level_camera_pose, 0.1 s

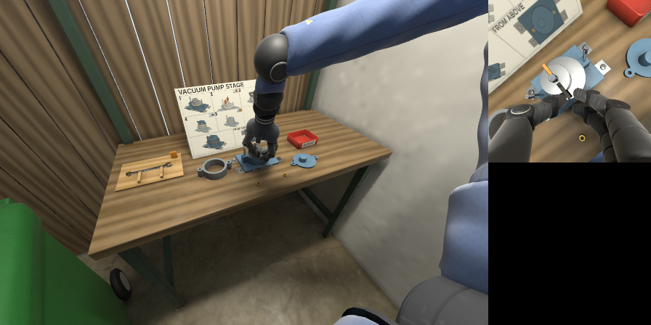R 58 395 543, -2 94 33, 93 14 -34, 10, tips 0 -17 176, 15 15 178, -15 15 178. Base. Head -13 39. Camera 474, 0 63 77, 100 0 0
R514599386498594533593514466010t500500500i500500500m500500500 B500500500 E500500

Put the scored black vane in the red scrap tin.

R514599386498594533593514466001t500504500i500494500m500494500
